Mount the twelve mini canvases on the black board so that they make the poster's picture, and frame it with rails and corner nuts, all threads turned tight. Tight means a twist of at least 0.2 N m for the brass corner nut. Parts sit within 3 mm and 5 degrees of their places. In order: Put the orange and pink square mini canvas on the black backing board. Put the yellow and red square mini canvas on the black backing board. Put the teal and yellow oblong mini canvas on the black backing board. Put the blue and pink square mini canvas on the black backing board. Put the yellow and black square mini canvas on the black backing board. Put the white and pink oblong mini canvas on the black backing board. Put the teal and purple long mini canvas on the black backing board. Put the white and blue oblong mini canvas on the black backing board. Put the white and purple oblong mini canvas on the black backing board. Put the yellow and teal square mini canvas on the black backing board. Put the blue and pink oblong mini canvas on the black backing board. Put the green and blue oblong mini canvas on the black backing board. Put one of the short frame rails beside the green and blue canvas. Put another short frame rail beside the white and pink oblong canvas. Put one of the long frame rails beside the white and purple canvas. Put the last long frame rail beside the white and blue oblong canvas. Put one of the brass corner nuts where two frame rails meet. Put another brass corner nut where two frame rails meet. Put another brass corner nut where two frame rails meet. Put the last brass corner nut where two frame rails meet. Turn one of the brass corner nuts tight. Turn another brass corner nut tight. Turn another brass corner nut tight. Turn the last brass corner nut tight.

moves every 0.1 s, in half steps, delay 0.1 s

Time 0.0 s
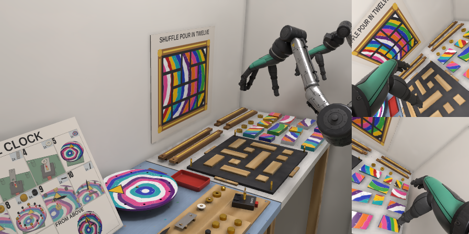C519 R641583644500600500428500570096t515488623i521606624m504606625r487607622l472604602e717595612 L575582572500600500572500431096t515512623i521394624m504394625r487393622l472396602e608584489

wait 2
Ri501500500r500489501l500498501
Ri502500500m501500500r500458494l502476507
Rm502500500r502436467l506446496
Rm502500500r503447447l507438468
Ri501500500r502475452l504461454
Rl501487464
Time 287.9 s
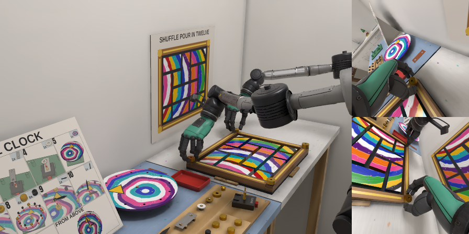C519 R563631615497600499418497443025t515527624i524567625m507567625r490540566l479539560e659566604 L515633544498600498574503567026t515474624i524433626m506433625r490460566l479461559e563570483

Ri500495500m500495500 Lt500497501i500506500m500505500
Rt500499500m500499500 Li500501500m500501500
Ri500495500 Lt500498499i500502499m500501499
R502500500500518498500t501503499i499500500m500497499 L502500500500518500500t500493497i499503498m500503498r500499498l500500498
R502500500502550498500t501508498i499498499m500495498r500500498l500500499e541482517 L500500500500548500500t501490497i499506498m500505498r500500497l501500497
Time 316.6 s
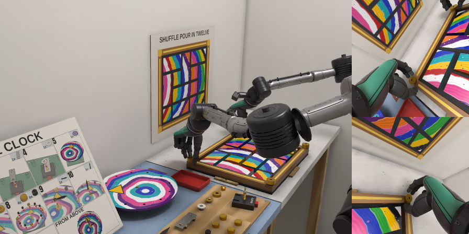C519 R563631615498600504452496588034t515523624i523571626m506571625r490540566l478539560e660569603 L514633543500600502541502409034t515478625i523429625m506429625r490460566l479461559e553571442

L500498506500492500500e498494506
R500498500500498500500 L500496504500466500500
R500498500500488500500 L502496502500442500500
R502498500500450500500 L504494502500440502500
R504496500500412500500e558474525 L502496502500452502500
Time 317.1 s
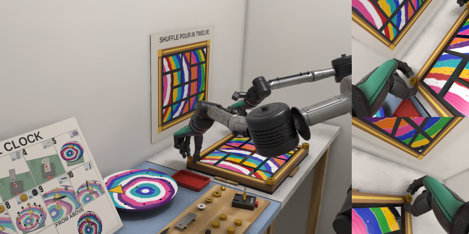C519 R562631615498600504447496584033t515523624i523571626m506571625r490540566l478539560e662568604 L514633544499600502563502423034t515478625i523429625m506429625r490460566l479461559e553572443

R506496500500400500500 L502498502500472502500
R504496500498406502500e535464519 L500500500
R500498500498414502500
R500496504500422502500
R500498504500428502500
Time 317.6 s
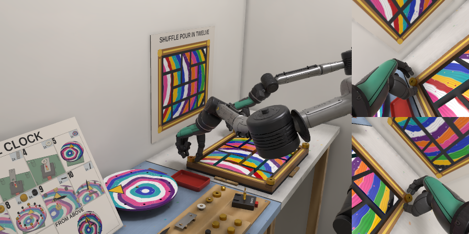C519 R563631615498600502402497519033t515523624i523571626m506571625r490540566l478539560e670561608 L514632544498600502575502434034t515478625i523429625m506429625r490460566l479461559e553573445

R500498504500432502500
R500498502500426502500
R500498502500420500500
R498498502498418500500
R498500500498426500500
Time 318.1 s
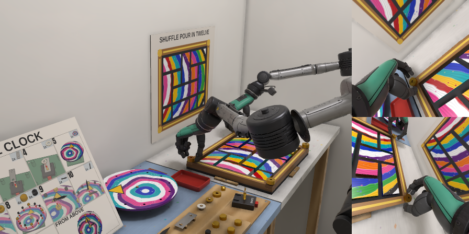C519 R563630615497600500411497455033t515523624i523571626m506571625r490540566l478539560e661566605 L514632544498600502575503434034t515478625i523429625m506429625r490460566l479461559e553573445

R500500500500438502500
R500498498500462502500
hold
hold
hold
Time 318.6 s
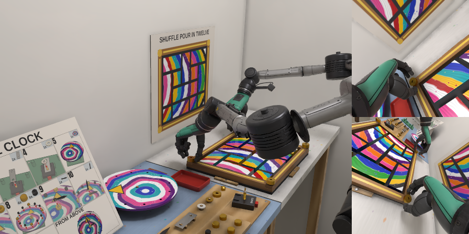C519 R563630615497600497433496426033t515523624i523571626m506571625r490540566l478539560e651567601 L514632544498600502575502434034t515478625i523429625m506429625r490460566l479461559e553573445

R502502500502496500500t500503500i500497500m500497500 L502500498t500497500i500502500m500502500
R502504500502494500500t500505500i500494500m500495500 L504502498t500495500i500504500m500505500
Rt500505500m500494500 Lt500495500
Rt500505500i500494500m500494500 L502502498t500495500i500504500m500505500
Rt500504500i500494500m500494500 Lt500495500i500504500m500505500
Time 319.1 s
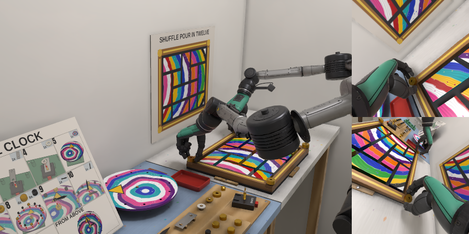C519 R563631615497600498435496424023t515528624i523566626m506566626r490540566l478539560e651567601 L515633544498600502575503434025t515473625i523433625m506433625r490460566l479461559e553573444

Rt500504500i500494500m500499500 Lt500495500i500504500m500502500
Rt500505499i500497499m500496499 Lt500495500i500504500m501500500
Rt501516495i499493497m499492496r500500497l501501498 Lt500495499i500502500m500503499
Rt502522492i498491496m499488495 L500500500t501485495i499506498m500509497r500500498l500500498
R500500500500502500500t502520493r500500497l501501497 L500500500500504500500t502479492i499509497m499513495r500500497l501500497
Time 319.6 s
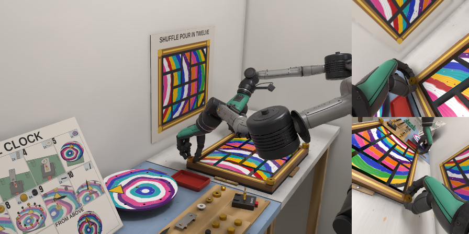C519 R563631615497600498435497424017t515531624i524562625m506564626r490540565l479539559e651567601 L515633544498600502575503434019t515469625i524435626m506434626r490460566l479461559e553573444

R500500500500520500500t502520493i498489497m500488495r500500497l501500497 L500500500500522500500
R500498498500538500500t503521493m500487495r500500497 L500500500500538500500t502479492i499510497m500512495r500500497l501499497
R500498498500532500500t503525491i498487496m500486495r500500497l500500498 L500498500500532500500t501480493r500500497
Rt506528489i498487495m500485493r500500497l500500498 Ll500500498
Rt508529488i498487495m500484493l500500498 Lt498479492i498510497m500512495r500500497l500500498
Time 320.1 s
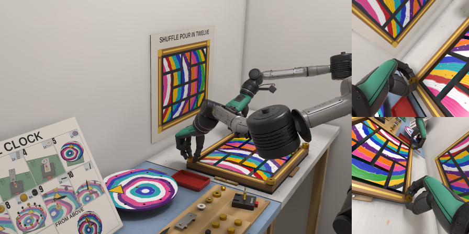C519 R563631615497600499422497438016t512531624i524560625m506564626r490540561l479540555e658567604 L515633544498600501561502421016t518467624i524437625m506436625r490460561l479460555e553572443

Ri497487495r500501497l500501498 Lt499476491i498511497m500514495l500500498
R500498500500504500500l500501498 L500500500500504500500t499472488i497513495m499516493r500499497l500499498
R500498500500522500500 L502500500500522500500l500499498
R500498500498538500500 L502500500500538498500r500499498
R500498500498532502500t510529488r500501499l500501499 L500498500500530498500r500499498l500499499
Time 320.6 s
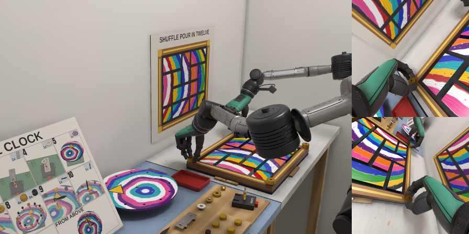C519 R563631615497600499416497445016t511531624i524560625m507564626r490541557l479541552e661567605 L515633544499600502553502415015t518467624i523437625m505437625r490459558l479459552e552571442

L500498500500514500500
Rt514530488m498483492l500501499 Lt496473489m501514494r499499499l500499499
Rr499501499
R500498500500504500500 L500498500500504500500e498492500
R500498502502522500500t514530487r499501499 L500500500500522500500t494473488r500499499
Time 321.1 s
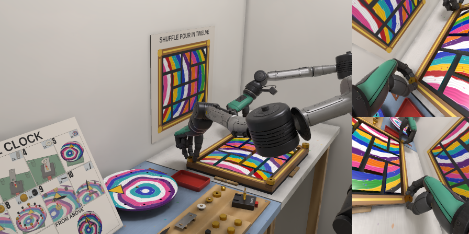C519 R563631614496600499411496454016t511531624i524560625m507564626r490542556l478542551e664567605 L515633544499600502544502410015t519467624i523437625m505437625r490458556l478458551e552570442

R500500502502538500500e525482512 L500500500500538500500
R500498504500532500500t503527489m498483492 L500498500500532500500
R501498510t493515493m499486493 Lt492473488i499514495r500499500
Rt493509496i499489496m499486494 L502498500
Rt493510496i499488496 Lt489473488
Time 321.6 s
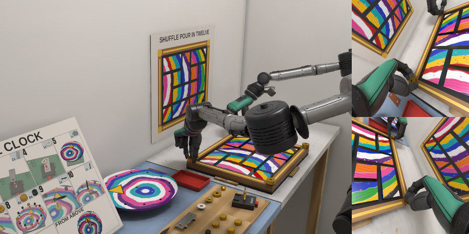C519 R562631613496600499404496471000t526549618i522557624m506559624r489543556l478542551e666565607 L514633544500600502527502404014t522467624i523436625m505438625r490457556l478458551e552569443

L502498500500504500500
Rt493511495i498487495m499487494 L500498500500524498500t488473488
R509504509502502498500i497486495m499486494 L500498502500540498500
Rt493510496i497487496m499487495 L500498502500532500500t487474488i498513496
Rt493505498i498490496m500490496
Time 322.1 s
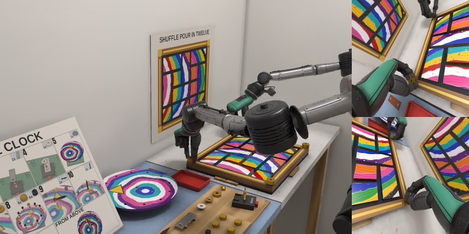C519 R562630613496600500404496472000t525550619i524557625m506558624r489543556l478542551e667564607 L515633544501600502510502401013t522466624i524438624m505437625r490457556l478458551e552570446

Rt492500501i499492498m500493498r500500501l501499501 L502498500500504500500t485474488
Rt491495502i499495498m500496498r500499502l501499502
Rt491492503i499497499m500497499r500499504l501499503 L500498500500506500500
Rt491492503r500499504l500499503 L500498500498524500500
Rl500499503 L500498502498540500500
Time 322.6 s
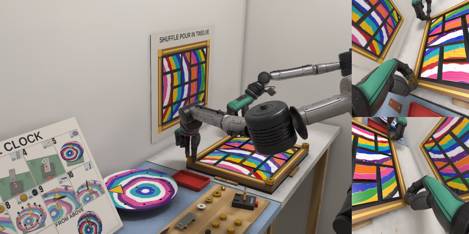C519 R562630613495600500404495472000t525549619i523558626m506558624r490541559l479541553e667564607 L515633544500600503506503400013t521465624i524438625m504437626r490457556l478458551e552571447

Rr500500502 L500498502500534500500
hold
Rr500500501 Li499507498m501517492
Lt489476489i500504499m500518492
R504512504m499495498l501500501 Lt496483493i500502499m500514494
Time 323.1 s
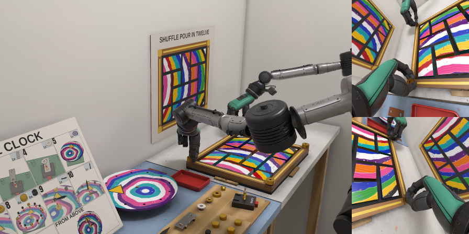C519 R563629614495600500404495473000t519545621i523557625m507560626r490541562l478540556e667564607 L516633544501600502488503401010t517465623i523443623m507435626r490457556l478458551e553571450

Rt497491503i500501500m500499499r500500502 Lt497494498i500501500m499505499
Rt497483503i501509500m500506499r500499503l501499502 Lt500501500i499499500m499500500
Rt496478504i501511500m500511500r500499503l500499503 L490496501500500500500t499501500i499499500m499499500
Rt496477503i500513500r500499503 Lt498501500i499498500m499498500
Rt496477503i500508500 Lt497502500i500498500m499498500
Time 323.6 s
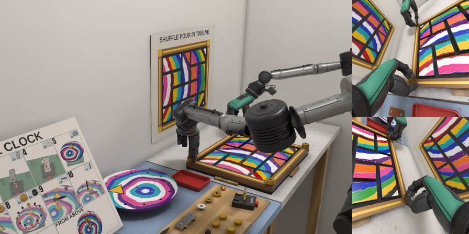C519 R563629615495600500404496473017t517536622i524567625m506569625r490540565l478539559e667564607 L515633544501600503487503401016t520468624i523440624m506433626r490457556l478458551e553571450

Rt497478503 Lt497506500i500495500m500495500r500501501l500501501
Rt500494501 Lt496509499i500490500m500495499r500501502
Rt501502500 Lt496509500i500489501m501497499r500502506l501502505
Rt501506500 Lt498505500r500501504l501501504
Li500499501r500503504l501501506
